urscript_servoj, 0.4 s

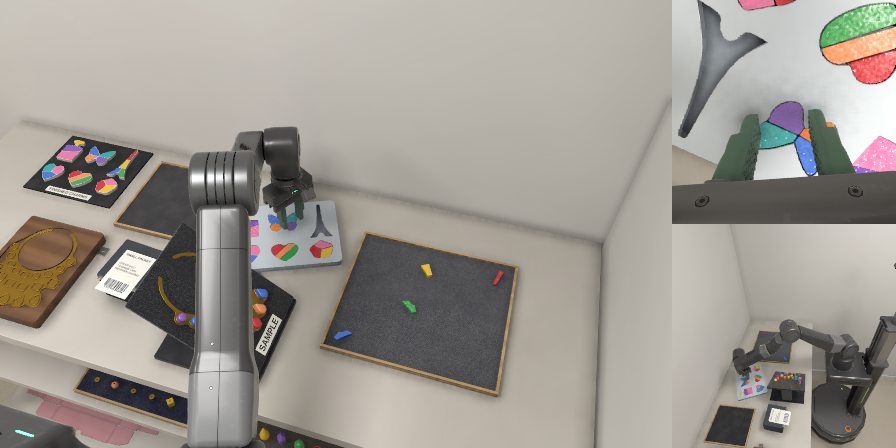R joints -19 68 45 0 67 141, 739 161 38, 0 -1 -100, -85 52 0, 37. Torso joints 509. Base. Camera -178 -249 1084, 65 21 -73, 29 -96 -2
servoj([-0.3280, 1.1853, 0.7804, -0.0079, 1.1763, 2.4534])
rq_move(169)
set_torso([0.509])
set_base([0.000, 0.000, 0.0000])

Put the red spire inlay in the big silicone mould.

servoj([-0.2050, 1.1107, 0.8712, -0.0096, 1.1587, 2.2843])
rq_move(125)
